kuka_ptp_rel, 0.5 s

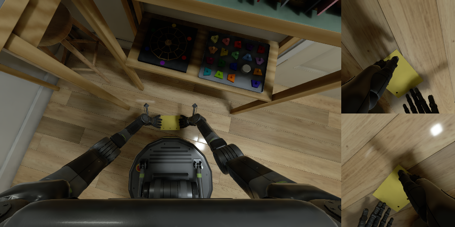R joints 34 3 -22 38 59 -43 67, 384 -28 111, 1 95 -31, 0 -31 -95, 29, tips 55 104 74, 26 141 100, 5 154 101, -17 145 97, -40 122 85. L joints 39 10 -49 37 82 -35 71, 385 28 111, 0 -95 -31, 0 -31 95, 30, tips 56 -104 74, 26 -141 100, 6 -157 97, -18 -145 97, -40 -122 85. Torso joints 14. Base. Head 0 52. Camera 298 0 989, 16 0 -99, 0 -100 0

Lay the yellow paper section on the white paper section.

R: PTP_REL {A1 -0.97, A2 0.91, A3 0.39, A4 2.32, A5 1.03, A6 -1.66, A7 -0.33}
R: GRIP(13.6)
R: SET_middle({middle_x -0.5, middle_y -1.0, middle_z 0.7})
L: PTP_REL {A1 0.04, A2 1.93, A3 -2.42, A4 2.23, A5 3.78, A6 -0.18, A7 -0.39}
L: GRIP(14.9)
L: SET_middle({middle_x -1.2, middle_y 3.0, middle_z 2.6})
